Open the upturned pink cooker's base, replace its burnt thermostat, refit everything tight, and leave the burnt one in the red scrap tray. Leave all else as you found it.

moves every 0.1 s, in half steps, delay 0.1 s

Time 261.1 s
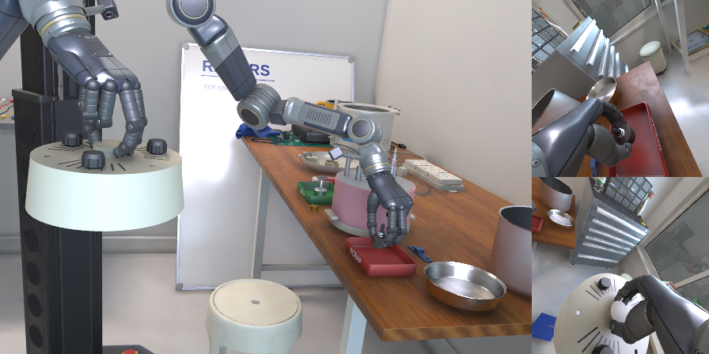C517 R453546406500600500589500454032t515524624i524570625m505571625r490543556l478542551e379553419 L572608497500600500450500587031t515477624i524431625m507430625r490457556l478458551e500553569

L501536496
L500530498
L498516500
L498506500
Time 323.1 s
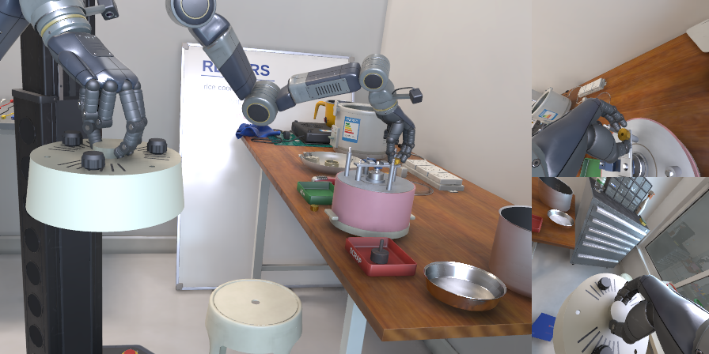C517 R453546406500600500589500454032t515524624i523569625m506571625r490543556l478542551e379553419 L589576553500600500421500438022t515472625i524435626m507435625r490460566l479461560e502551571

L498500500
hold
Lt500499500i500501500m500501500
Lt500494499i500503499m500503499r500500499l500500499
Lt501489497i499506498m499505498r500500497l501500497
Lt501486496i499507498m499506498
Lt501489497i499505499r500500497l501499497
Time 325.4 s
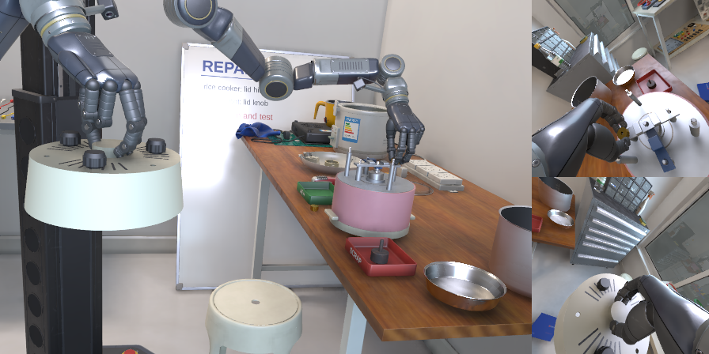C517 R453546406500600500589500454032t513523624i523569625m506571625r490543556l478542551e379553419 L589576554500600500476500597014t517467624i523437625m506438624r490458556l478458551e511534583

hold
hold
Rt504527492m500486495
hold
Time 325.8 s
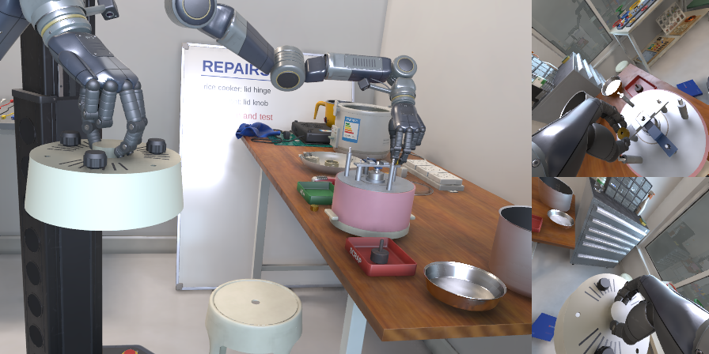C517 R453546406500600500589500455032t513523624i523569625m506571625r490543556l478542551e379553419 L589576554500600500495500600014t516467624i523437625m506438624r490457556l478458551e516529580

Lt499494498i500504499m500502499
L498498498500496502500t501500500i500500501m500501500
L498496498500484502500t500501500i500498500m500499500
L498494498500466500500e471528523
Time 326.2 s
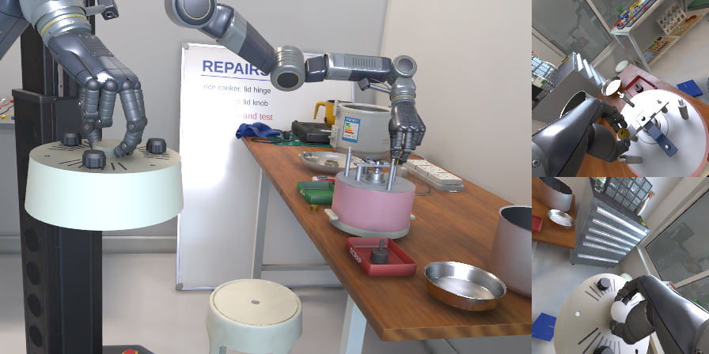C517 R453546406500600500589500454032t514523624i523569625m506571625r490543556l478542551e379553419 L589576554500600500494500600016t516468624i524437625m506438624r490457556l478458551e516529580

L496492499502446500500m500499500
L494490499502424500500
L496490499500410500500i500501500
L496494499500406500500
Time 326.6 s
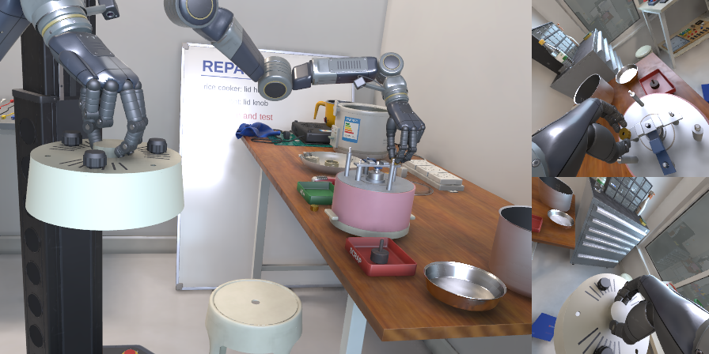C517 R453546406500600500589500454032t514523624i523569625m506571625r490543556l478542551e379553419 L589575554500600501456499590019t516470624i524435625m506437625r490457556l478458551e506538586

L498498498500406500500t501500500r500501501l500500501
L498498498500404498500t500501500r500501502l500501502
L498498498500404500500e482528478
L500498498500406500500i500499500r500500502
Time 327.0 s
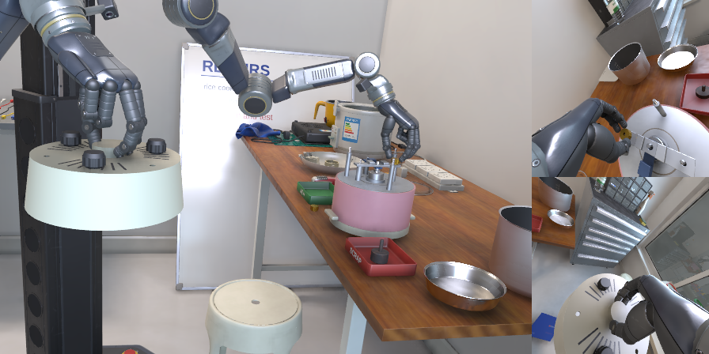C517 R453546406500600500589500454032t514523624i523569625m506571625r490543556l478542551e379553419 L589574553500600500408500539018t516469624i524436625m506437625r490458557l478459552e496549584

L500498498500406500500m500499500l500500502
L498498498500404500500t499501500r500500503l501502503
L498502500500412500500r500499503l501501503e532492461
L498508502502430500500t499501501m501499501r500500503
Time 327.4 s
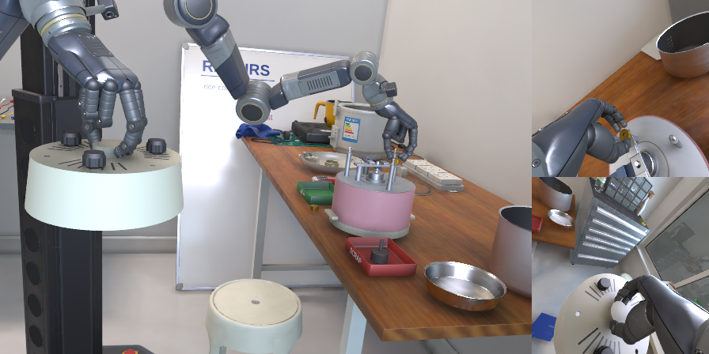C517 R453546406500600500589500454032t514523624i523569625m506571625r490543556l478542551e379553419 L589574553500600499405500470019t516470624i524436625m506436625r490458560l478460554e498552576

L498510502502456500500l500500502
L498506500500480500500t500501500i500499500r500500502
Lr500500502l500500502
hold
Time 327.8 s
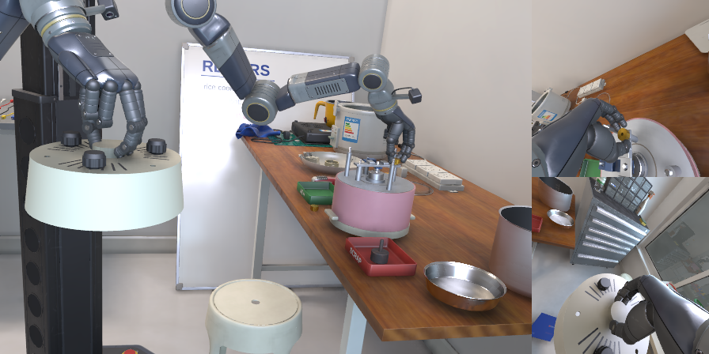C517 R453546406500600500589500455032t514523624i523569625m506571625r490543556l478542551e379553419 L589576553501600500421501438021t515471624i524435625m507435626r490458563l478461557e502551572

Lr500501501l500500502
Lt500496500i500504500m500505499r500502502
Ll501500501
Lm500501500
Li500499500m499502499
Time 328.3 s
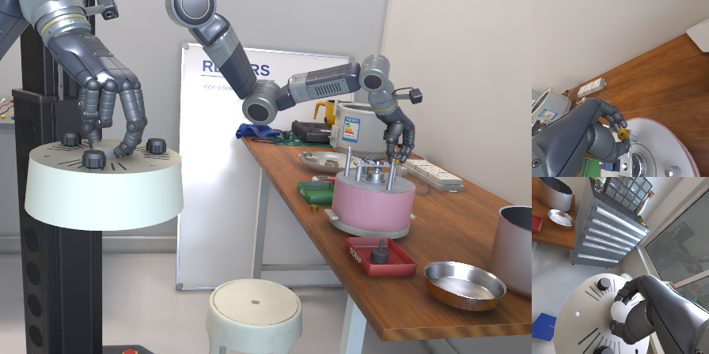C517 R453546406500600500589500454032t514523624i523569625m506571625r490543556l478542551e379553419 L589576553500600500421500438018t515470624i524437625m507437625r490460566l478461560e502551571

Lt501493498i499502499m499504498r500500498l500500498
Lt501491497m499506498r500500497
L496498501500512500500t500496499i500501500m500504499r500500497l500500497
L496498501500534500500t500495499i500501500r500500497
L496500501500560500500t500494498i500503499m500505498r500500497l501499498
L496500503500580500500t499493498r500500497l501499498e470506541
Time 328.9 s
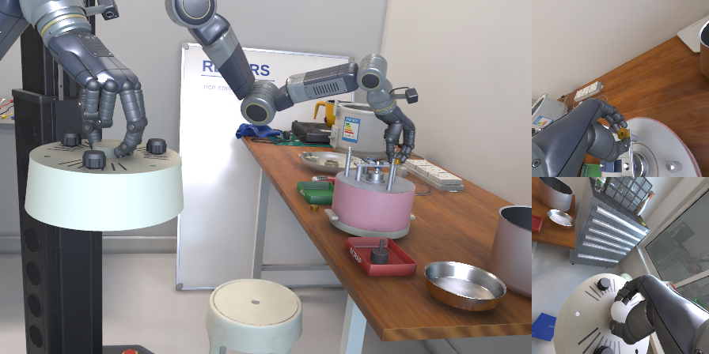C517 R453546406500600500589500454032t514523624i523569625m506571625r490543556l478542551e379553419 L589576553500600500415500448016t516468624i523437625m506437625r490460563l479461557e500552573

L496500503500588500500t499493498m500506498r500500497l500499498
L498498502500592500500t499492498i499504499l500500498
L498498502498594500500t499490497i499505499m500507497r500499497l500500498
L498500502498592500500l500499498
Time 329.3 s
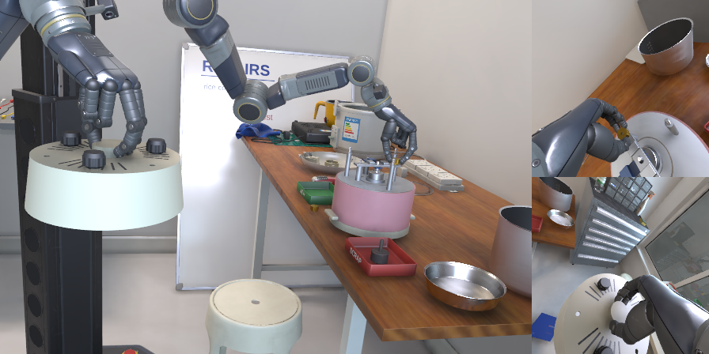C517 R453546406500600500589500454032t514523624i523569625m506571625r490543556l478542551e379553419 L589576553500600501400500509015t516468624i523438625m506437625r490460559l479459554e494552581

L498500502500592500500t498488496i499505498m500508497l500499498
L498498502500594500500r499499499
L498500502498594500500
L500500502498594500500
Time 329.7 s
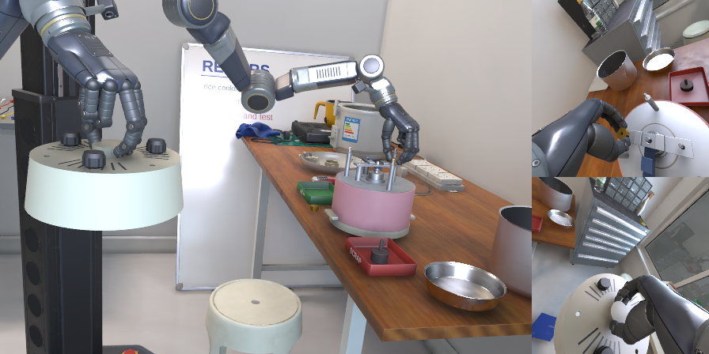C517 R453546406500600500589500454032t514523624i523569625m506571625r490543556l478542551e379553419 L589576553500600501429499571014t516467624i523439624m506438625r490459557l478459552e500545586

L500498502500584500500i500505499r500499499
Rt505527491 L500498500500566500500
L498498500500544500500
L498498500500520500500
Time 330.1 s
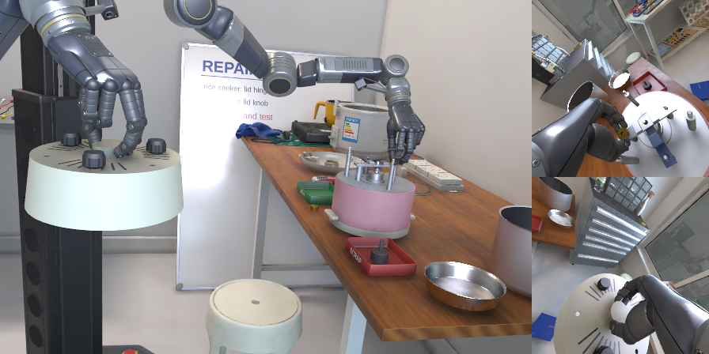C517 R453546406500600500589500454032t514523624i523569625m506571625r490543556l478542551e379553419 L589576554500600500482500598014t516468624i524439625m506438625r490458556l478459551e513532583

hold
hold
Rt502527492 L498498500500496500500t498491497i499503499m500505498
L498498498500490500500t499497499i500501499m500502499e493504509
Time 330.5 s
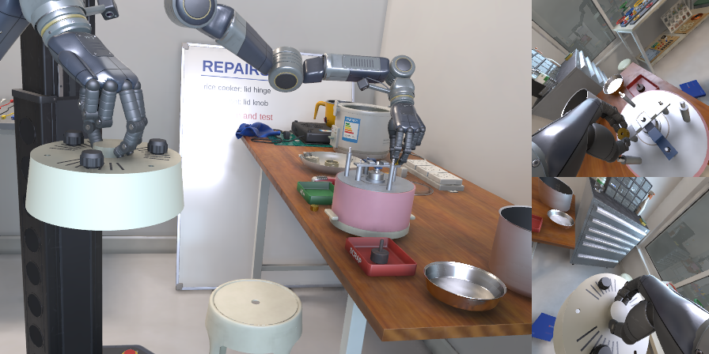C517 R453546406500600500589500455032t516523624i523569625m506571625r490543556l478542551e379553419 L589576554500600500491500600014t516468624i524439625m506438625r490458556l478459551e515529582

L498496498500476500500t500501500i500499500m500499500
L498494500500458500500t500501500i500498500m500498500
L498490500502436500500
L496488501502418500500
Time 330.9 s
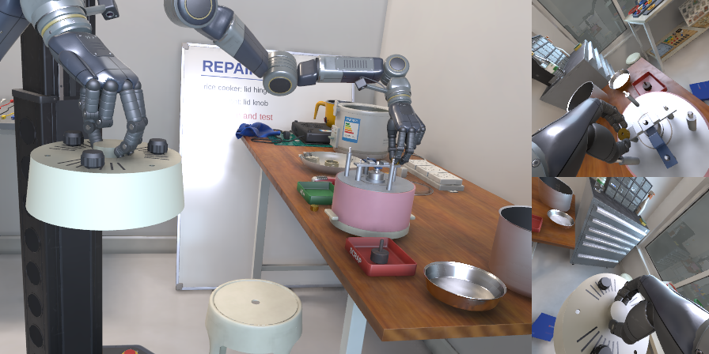C517 R453546406500600500589500454032t515523624i523569625m506571625r490543556l478542551e379553419 L589576553500600500473500596018t516470624i524438625m506436625r490458556l478459551e510534585

L496490499500408500500
L498496498498406500500e452546501
L498498498500408498500r500501502l500501502
Rt501527491 L498498498500408500500t500501500i500499500m500499500r500501504
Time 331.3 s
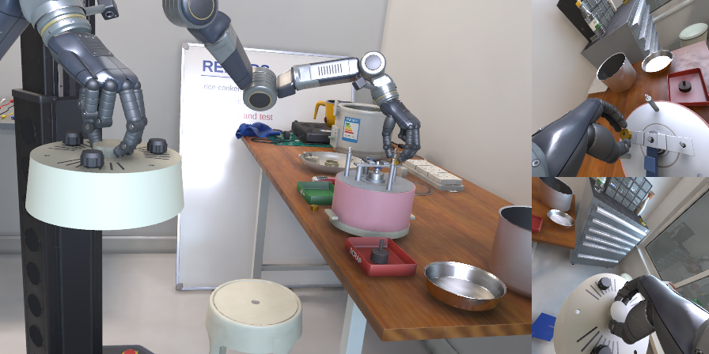C517 R453546406500600500589500454032t515523624i523569625m506571625r490543556l478542551e379553419 L589574553500600500420500560019t516470624i524437625m506436625r490458556l478459551e498545587

L498498498500406500500l500502505
L498498498500406500500t499502501i500498501r500501506l500501504
L498498500500408500500l500500502e523502464
L498500500500410500500r500501505l501500502
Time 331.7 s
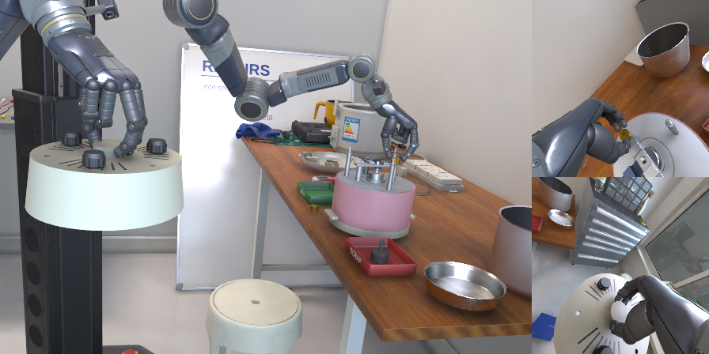C517 R453546406500600500589500454032t514523624i523569625m506571625r490543556l478542551e379553419 L589574553500600500400500494021t516471624i524435625m506435625r490459561l478461556e496551581

L498506502502424500500r500500502
L498512500502442502500r500500502
L498508500500468502500l500500502
L498502500500490500500
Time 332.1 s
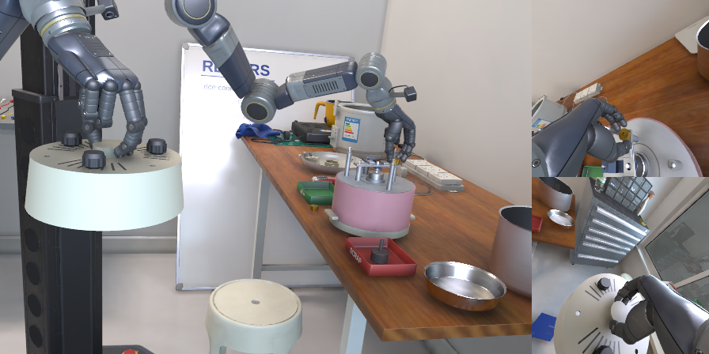C517 R453546406500600500589500454032t514523624i523569625m506571625r490543556l478542551e379553419 L589575553500600500419500442022t515472625i524434626m506435625r490460565l479461558e501550573

hold
hold
Lt500495500i500505500m500504500
Lm500505500
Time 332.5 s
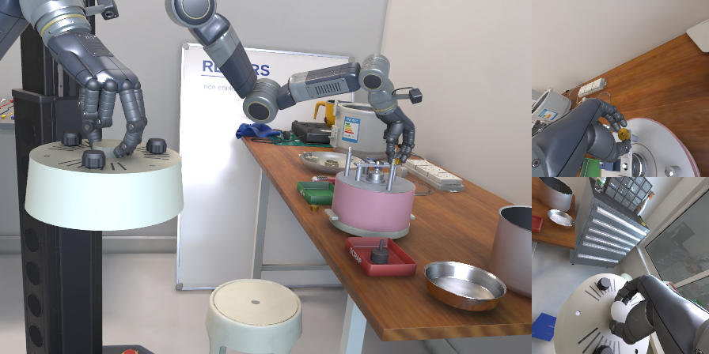C517 R453546406500600500589500454032t514523624i523569625m506571625r490543556l478542551e379553419 L589576553500600500421500438022t515471625i524434626m506435625r490460566l478461559e502550573

Lt500498500i500501500m499500500
Lt500494498i499501499m500501499r500500499l500500499
Lt501488496i499504498m500504498r500500497l501500497
Lt501486495i499506498m500506498
L498498502500504500500m500505498r500500497l501499497
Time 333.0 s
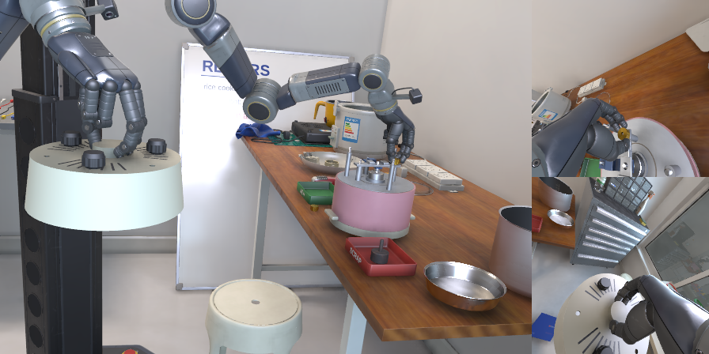C517 R453546406500600500589500454032t514523624i523569625m506571625r490543556l478542551e379553419 L589576553500600500421500438016t515468624i524437625m506437625r490460565l479461558e502550573

L498498502500522500500t501486496i499507498m500506498r500500497
L498498502500546500500r500500497l500500498e478506528
L498500502498576500500r500500497l500500498
L496500503498598500500
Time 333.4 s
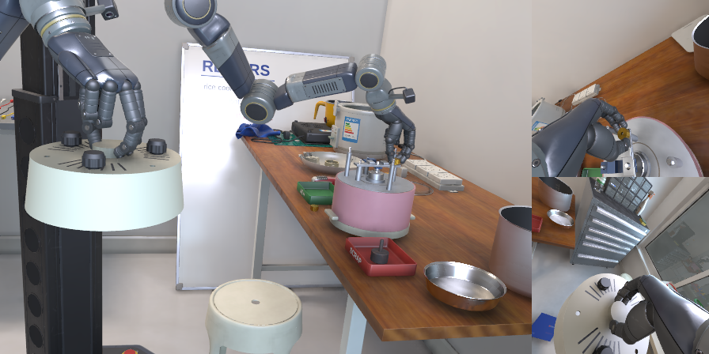C517 R453546406500600500589500454032t514523624i523569625m506571625r490543556l478542551e379553419 L589576553500600500412500453015t515468624i524438625m506437625r490460561l479460555e500551576

L496500503500604500500r500499497l500499498e477492548
L498500502500604500500
L498500502498604500500
L498500502498604500500r499499498l500499498
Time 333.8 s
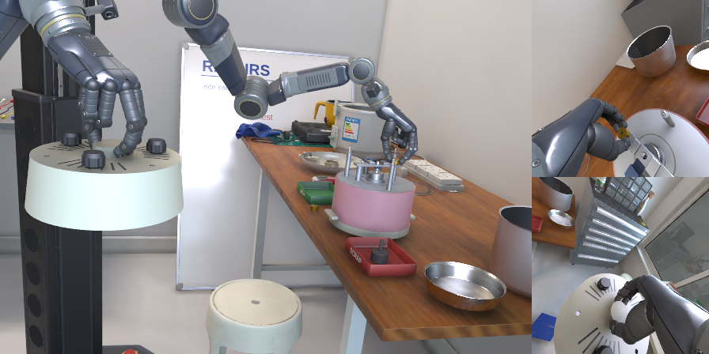C517 R453546406500600500589500454032t514523624i523569625m506571625r490543556l478542551e379553419 L589576553499600501403499526015t516468624i524438625m506437625r490459558l479459553e495549585

L498500502498604500500
L500500502498606500500
L500500500498592500500r500498499
L500498500498572500500
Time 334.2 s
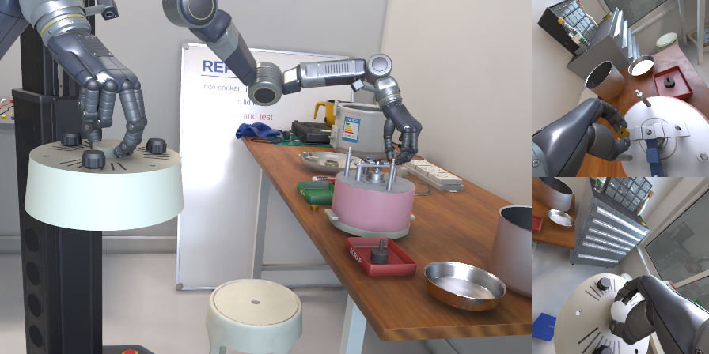C517 R453546406500600500589500454032t514523624i523569625m506571625r490543556l478542551e379553419 L589576554500600501450499586015t516468624i524438625m506437625r490459556l478458551e504539588

L498498498498542500500
L498498498500516500500
hold
hold
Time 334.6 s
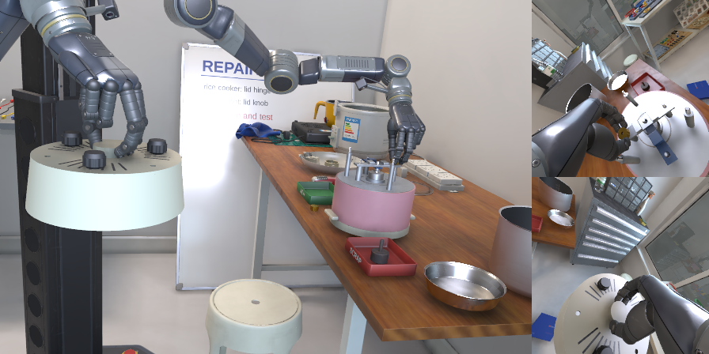C517 R453546406500600500589500455032t514523624i523569625m506571625r490543556l478542551e379553419 L589576554500600500482500598015t516468624i524438625m506438625r490457556l478458551e512531584

L498500498500496500500t499488496i499506498
L498498498500490500500t500495498i500502499m500502499
L498496498500476500500t500501500i500499500m500499500
L498494498500456500500t500501500i500498500m500498500e467528521
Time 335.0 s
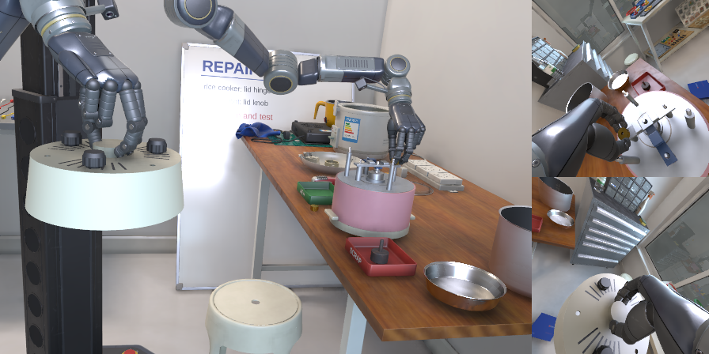C517 R453546406500600500589500455032t514523624i523569625m506571625r490543556l478542551e379553419 L589576554500600500479500598016t516469624i524438625m506438625r490457556l478458551e512532584

L498490498500428500500t500501500i500497500m500498500
L496490499500406500500
L496492499500398500500i500499500
L496494499500396500500t500501500r500501502l500501501
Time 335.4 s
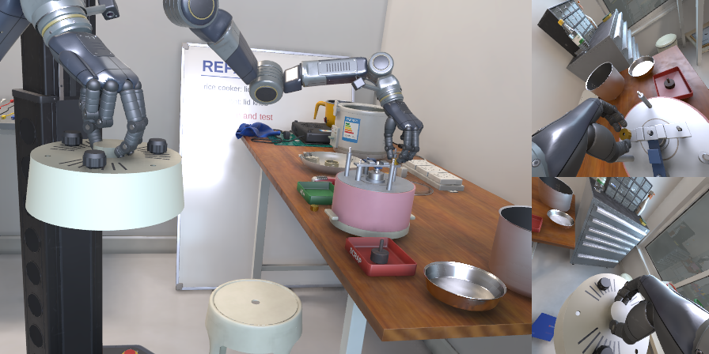C517 R453546406500600500589500454032t514523624i523569625m506571625r490543556l478542551e379553419 L589575553500600501434499575020t516471624i524435625m507436625r490457556l478458551e501541589

L498496498500396498500r500504503l501503503
L500498498500396498500r500502506l500501504
L500498498500396500500t499501500m500499500r500501504l500501503e517512463
L498500500500394500500r500500503l500501506
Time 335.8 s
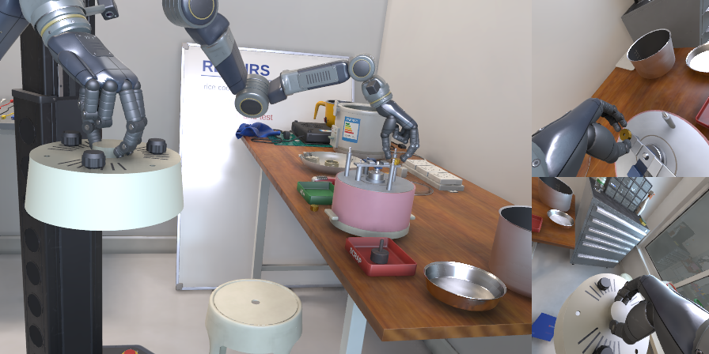C517 R453546406500600500589500454032t514523624i523569625m506571625r490543556l478542551e379553419 L589574553500600500400500508021t516471624i524435625m507435625r490460559l478460553e495550584

L498504502502408500500r500500502
L498510502502428502500r500500502
L498508500500456502500r500500502e525488478
Lr500500502
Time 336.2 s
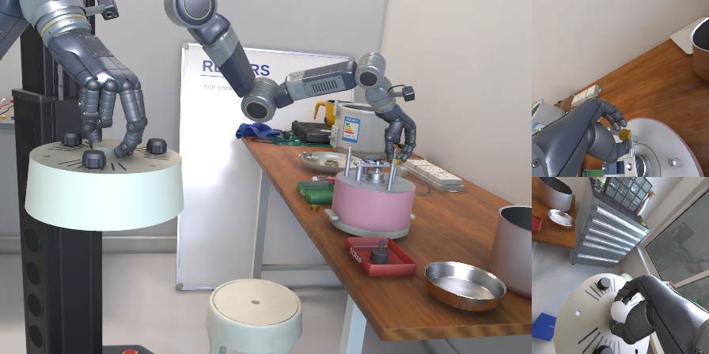C517 R453546406500600500589500455032t514523624i523569625m506571625r490543556l478542551e379553419 L589575553500600500417500444022t515472624i524435625m507434625r490460563l478461559e502550575

L496500503r500500502
Lr500500502l501500500
hold
L498500500
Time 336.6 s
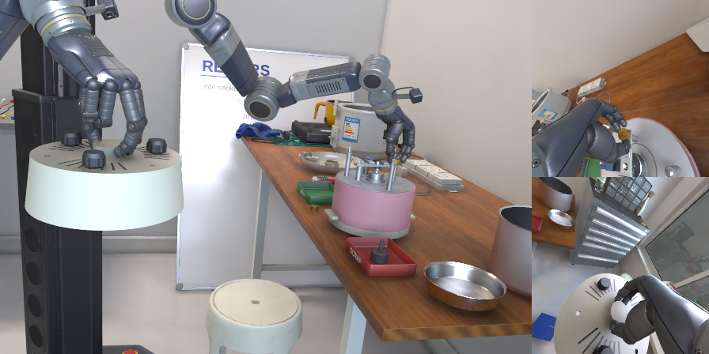C517 R453546406500600500589500454032t514523624i523569625m506571625r490543556l478542551e379553419 L589576553500600500421500438022t515471624i524435625m507434625r490460566l479461559e503549575

Lt500496500i500503500m500504500
hold
Lt500496500i500504500m500504500
Lt500498499i500499500m500501499
Lt501493497i499501499m500503498r500500498l500499499
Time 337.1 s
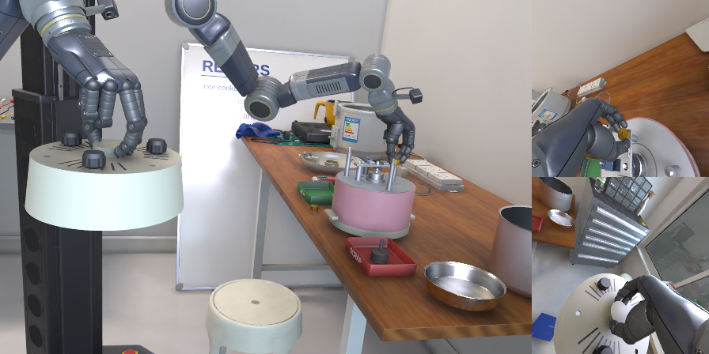C517 R453546406500600500589500454032t514523624i523569625m506571625r490543556l478542551e379553419 L589576553500600500421500438017t515469624i524437625m507437625r490460566l479461559e503549575

Lt501487496i499504498m499505497r500500497l501500497
L498498500500508500500i499505499m499506498r500500497l501500497
L498498500500530500500t501490497i499504499r500500497l501500497
L496498501500556500500t501493498i499502500m500504499r500500497
L496498503500584500500t500493498r500500497l500500498e462508544
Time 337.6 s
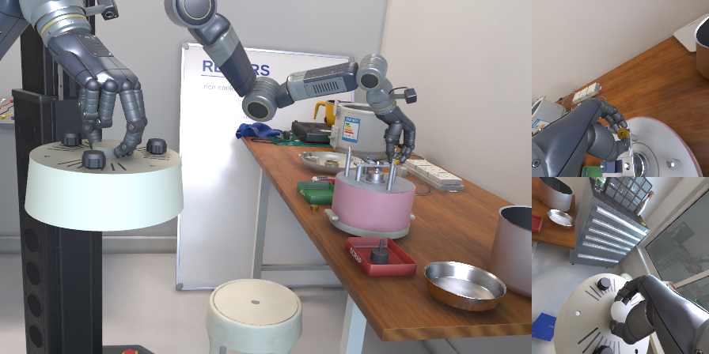C517 R453546406500600500589500454032t514523624i523569625m506571625r490543556l478542551e379553419 L589576553499600500413499451015t516467624i523438625m506438625r490460562l479461556e501549576

L498500502500602500500i500503499r500500497l500500498
L498500502498606500500i500504499l500500498
L498500502498606500500t499490497m500505498r500499498l500499498
L498500500498604500500t499489497i499505499m500506498r500499498
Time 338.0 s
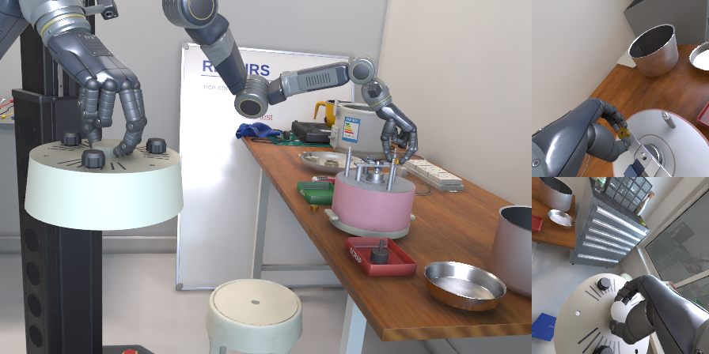C517 R453546406500600500589500454032t514523624i523569625m506571625r490543556l478542551e379553419 L589576553499600500403499523015t516467624i524437625m506437625r490460559l479461553e495549585

L498500500498602500500l500499499e534454521
L498500502500602500500t499488497r499499499l500499499
L498500502500602500500
L500498500498588498500
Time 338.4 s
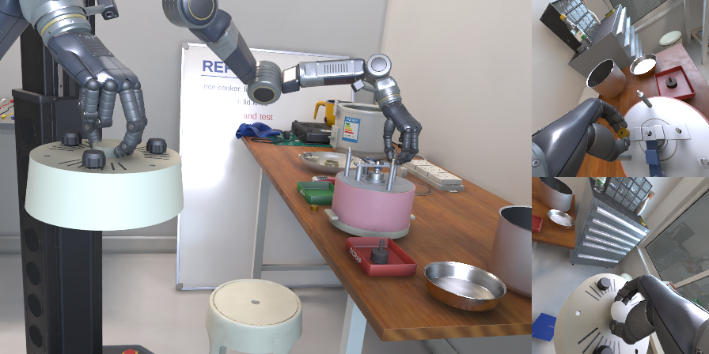C517 R453546406500600500589500454032t514523624i523569625m506571625r490543556l478542551e379553419 L589576554499600501446499584014t516467624i523438625m506438625r490459557l478459552e502540589

L500498500498570498500t498489496i499506498r500499499l500499499
L498498498498540500500
L498498498500514500500
hold
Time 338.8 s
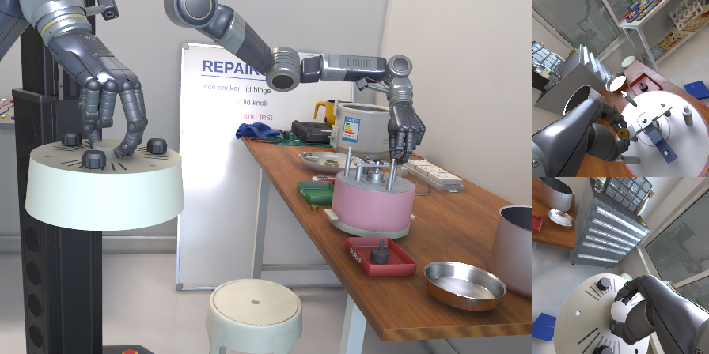C517 R453546406500600500589500455032t514523624i523569625m506571625r490543556l478542551e379553419 L589576554500600499485500599014t515467624i523438625m506438625r490458556l478458551e513530584

hold
L498498498500496500500t499493498i500502499m500503499r500499500
L498498498500490500500t500499500i500501500m500501500r500499500
L498496498500476500500t500501500i500498500m500499500r500501500
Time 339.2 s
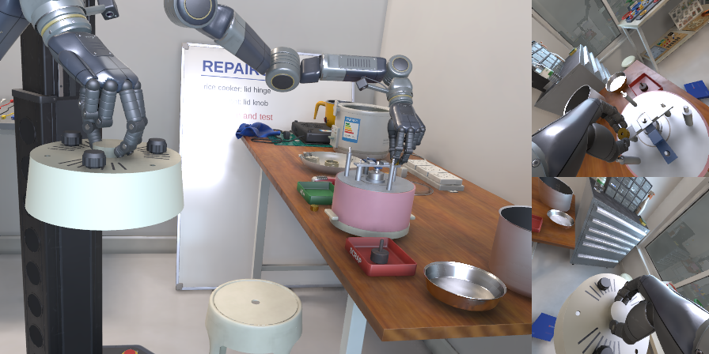C517 R453546406500600500589500454032t514523624i523569625m506571625r490543556l478542551e379553419 L589576554500600500484500599015t515468624i524438625m506438625r490458556l478458551e513530584

L498494500500458500500t500501500m500498500r500501500
L498492500502430500500e448544530
L496490501502408500500e438550528
L496490499500400500500e441550513
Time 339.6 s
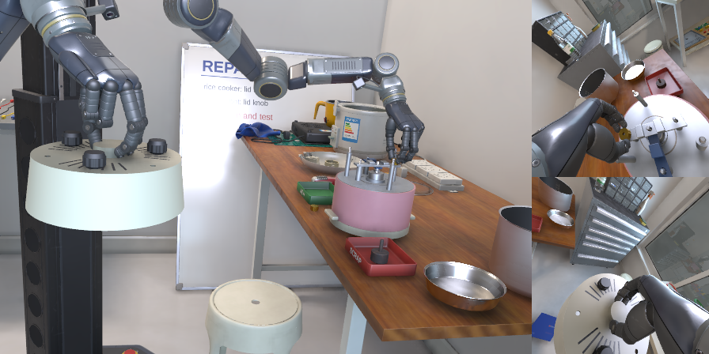C517 R453546406500600500589500454032t514523624i523569625m506571625r490543556l478542551e379553419 L589575554500600501446499584019t515470624i524436625m506436625r490458556l478458551e506537589

L498494498498398498500e457544497
L497498496500398498500l500500501
L498498498500400500500t500501500r500501502l500501501
L500498498500398500500i500499500m500499500r500501506l501502505
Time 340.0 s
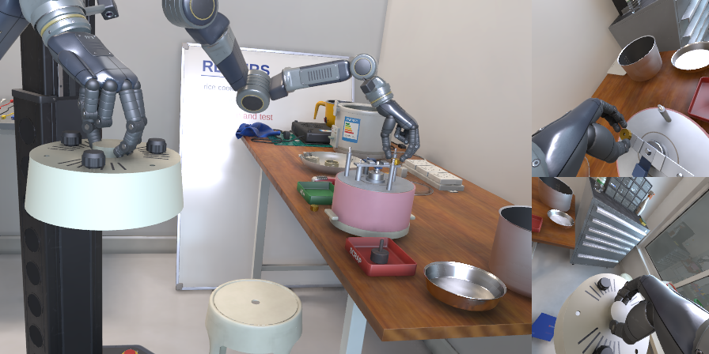C517 R453546406500600500589500454032t514523624i523569625m506571625r490543556l478542551e379553419 L589574553500600500403500524019t515470624i524436625m506436625r490458556l478458551e496546589

L500498500500392500500t500502500r500501505l501501503e529504455
Rt504527492m500487496 L498502500500400500500l501502504
L498510500502420500500m501500500r500500502l501502503
L498510500502448502500r500500502
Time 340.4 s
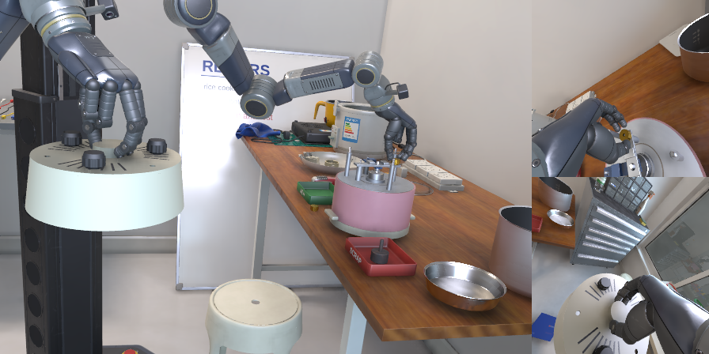C517 R453546406500600500589500454032t515523624i523569625m506571625r490543556l478542551e379553419 L589575553501600499412500452021t515472624i524435625m506435625r490460562l479461556e500549580

L498504502502476502500r500500502l500500502
L496500503r500500502
Lr500500502l500500501
Lr500500502l500500501
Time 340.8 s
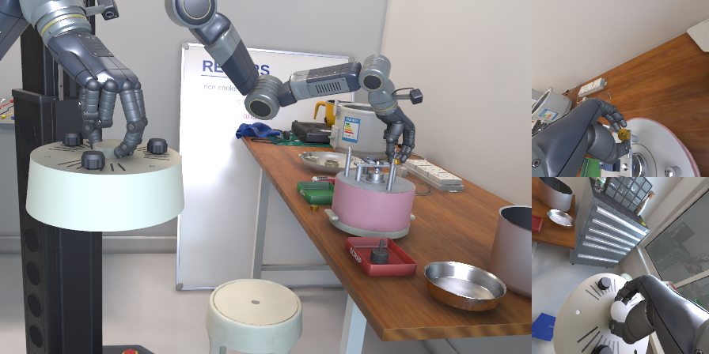C517 R453546406500600500589500455032t515523624i523569625m506571625r490543556l478542551e379553419 L589576553500600500422500438021t515471624i524435625m507435625r490460564l479461558e503548575

Lt500496500i500503500m500505500
hold
hold
Lt500498499i500499500m499501499
Rt502527491 Lt501493498i500501499m499504498r500500498l500499499
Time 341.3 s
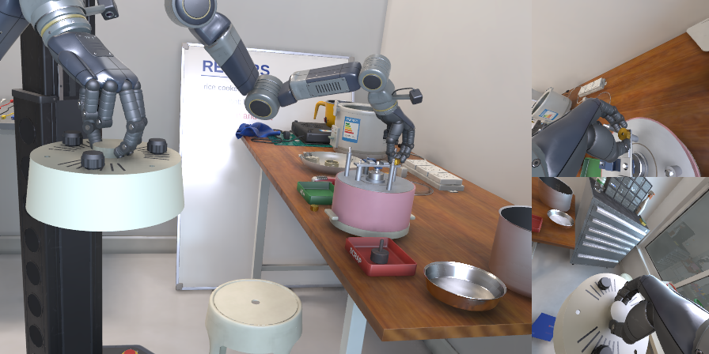C517 R453546406500600500589500454032t515523624i523569625m506571625r490543556l478542551e379553419 L589576553500600501422500438017t515470624i524437625m507437626r490460566l479461559e503548575

Lt501488496i499504498m499506497r500500497l501500497
L498498500498512500500t501487496i499505499m500507497r500500497l501499497
L498498500498534500500r500500497
L496498501500558500500r500500497l501499498e471506537
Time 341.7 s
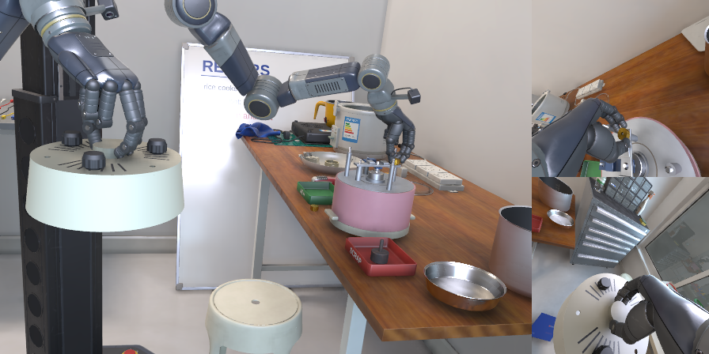C517 R453546406500600500589500454032t514524624i523569625m506571625r490543556l478542551e379553419 L589576553499600500417499444015t515468623i523438624m506438625r490460563l479461556e503548576

L496500501500578500500r500500497l500500498
L498500502500588500500r500500497l500500498
L498500502498592500500
L498500500498592500500t500489497r500499497l500499498e494480537
